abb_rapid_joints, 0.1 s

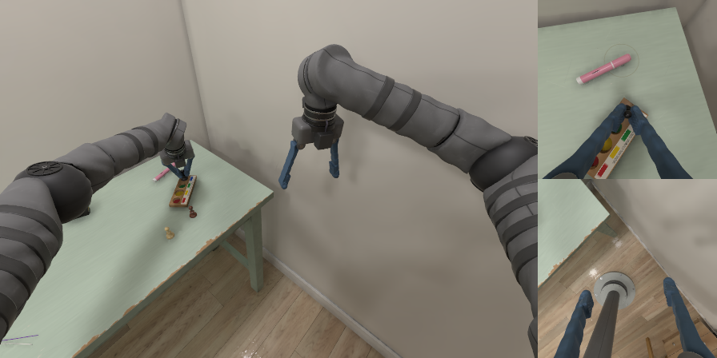R joints 82 34 -70 99 137 -136 103, 532 -153 230, 0 0 -100, 19 -98 0, 124. L joints 82 15 -101 38 -122 71 -149, 795 244 48, 35 14 -92, 36 -93 0, 7. Camera 103 -8 632, 73 -7 -68, -10 -100 0
T_ROB_R: MoveAbsJ [82.4,34.2,-69.6,98.6,137.0,-135.9,102.9], vmax, fine, tool0;
T_ROB_R: g_MoveTo 124.0;
T_ROB_L: MoveAbsJ [81.6,15.0,-100.8,37.6,-122.0,71.0,-149.2], vmax, fine, tool0;
T_ROB_L: g_MoveTo 6.5;

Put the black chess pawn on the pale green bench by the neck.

T_ROB_L: MoveAbsJ [83.5,15.9,-101.2,39.7,-122.0,72.8,-149.2], vmax, fine, tool0;
T_ROB_L: g_MoveTo 0.3;
